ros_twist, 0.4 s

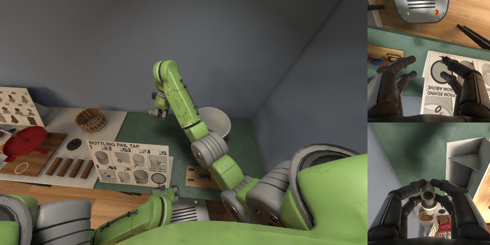R 526 40 318, 7 20 -98, -94 34 0, 6, tips 19 -11 145, 18 11 145, -18 15 146, -18 -16 146. L 189 64 122, 31 -2 -95, 6 100 0, 53, tips 18 34 146, 18 -34 147, -18 -34 147, -18 34 147. Base. Camera 105 -10 818, 57 -9 -81, -15 -99 0

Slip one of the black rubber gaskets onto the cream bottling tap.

right_twist: {linear: {x: 0.000, y: -0.001, z: 0.000}, angular: {x: 0.00, y: 0.00, z: 0.00}}
right_gripper: {position: 0.000}
right_thumb: {thumb_x: 0.000, thumb_y: 0.000, thumb_z: 0.000}
right_index: {index_x: 0.000, index_y: 0.000, index_z: 0.000}
right_middle: {middle_x: 0.000, middle_y: 0.000, middle_z: -0.002}
right_ring: {ring_x: 0.000, ring_y: 0.000, ring_z: 0.000}
left_twist: {linear: {x: 0.000, y: -0.001, z: 0.000}, angular: {x: 0.00, y: 0.00, z: 0.00}}
left_gripper: {position: 0.053}
left_thumb: {thumb_x: 0.000, thumb_y: 0.000, thumb_z: 0.000}
left_index: {index_x: 0.000, index_y: 0.000, index_z: 0.000}
left_middle: {middle_x: 0.000, middle_y: 0.000, middle_z: 0.000}
left_ring: {ring_x: 0.000, ring_y: 0.000, ring_z: 0.000}
cmd_vel: {linear: {x: -0.053, y: -0.062}, angular: {z: -0.594}}
